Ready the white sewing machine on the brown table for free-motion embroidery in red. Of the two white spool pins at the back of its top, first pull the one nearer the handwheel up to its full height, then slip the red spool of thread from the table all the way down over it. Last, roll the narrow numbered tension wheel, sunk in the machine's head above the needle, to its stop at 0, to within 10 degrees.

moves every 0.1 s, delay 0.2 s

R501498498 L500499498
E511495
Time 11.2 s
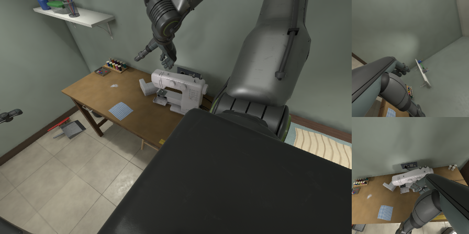C550 R474578402435572523566540564114t518487647i525624648m505625649r485625645l467623622e562486373 L369578329533499594594496467114t518513647i525376648m505376649r485375645l467377622e426637230 E441550

E536484
E566470
L501499498 E587460
E587460
E564470
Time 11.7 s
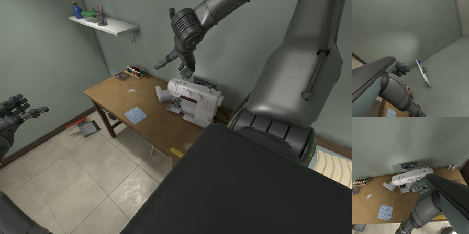C546 R502579402440572533576540552114t518487647i525624648m505625649r485625645l467623622e584487360 L386579348548499588588496452114t518513647i525376648m505376649r485375645l467377622e426638242 E450545

R501499498
hold
hold
hold
hold
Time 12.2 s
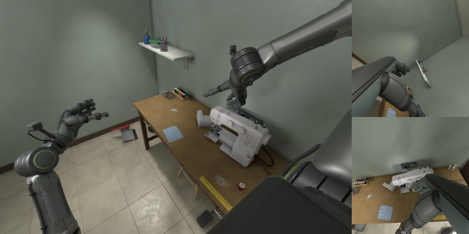C539 R547581394451572548587540529114t518487647i525624648m505625649r485625645l467623622e615489331 L421581373570499571571496430114t518513647i525376648m505376649r485375645l467377622e431640259 E466538

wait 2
R500495498e497494501 L500495498e499496501
R500488498e497487501 L500488498e499489501
R500478498e498480500 L500479498e499480502
R501471498e501477500 L499472498e498474503
R501468497e502475500 L499469498e498471503
R501470498e499472501 L500470498e499471502
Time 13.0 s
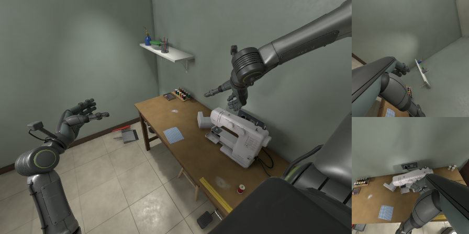C538 R547581394451572548587540529114t518487647i525624648m505625649r485625645l467623622e615490330 L422581373570499571571496430114t518513647i525376648m505376649r485375645l467377622e431641260 E466538

R500477498e493469502 L500477498e501474499
R500486498e492477502
hold
hold
L500498499
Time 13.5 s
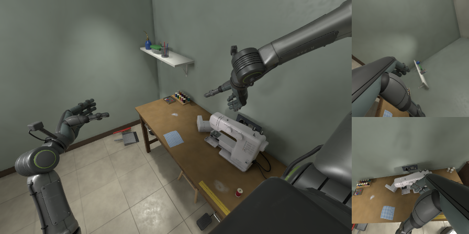C538 R547581394451572548587540529114t518487647i525624648m505625649r485625645l467623622e615490330 L422581373570499571571496430114t518513647i525376648m505376649r485375645l467377622e431640260 E466538

hold
hold
hold
Rm500498500
Ri497500500m500477498r500488501l500497501
Ri495500500m500448482r500451492l502474508
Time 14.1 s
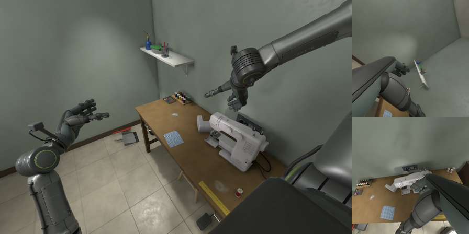C538 R547581394451572548587540529114t518487647i525624648m505625649r485625645l467623622e615489330 L422581373570499571571496430114t518513647i525376648m505376649r485375645l467377622e431640260 E466538

Ri494500499m502435454r502430465l507437495
Rm503453449r503440437l509428462
Rm502480463r503471444l505454445
Rm501495485r501494469l502486455
Rm500498492l500502483
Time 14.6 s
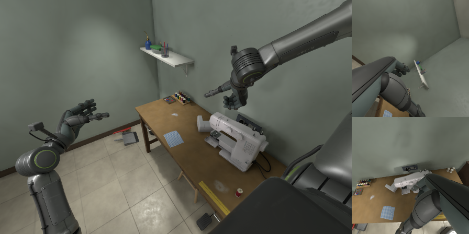C538 R547581394451572548587540529082t518487647i519620649m507554601r488549597l474549604e615489330 L422581373570499571571496430114t518513647i525376648m505376649r485375645l467377622e431640260 E466538

Rm500500494r500500498l501500498
Rm500500496l501500498
R500500498500501501500r500500499
R499502497499502503500
R497504495497504506500l500500498
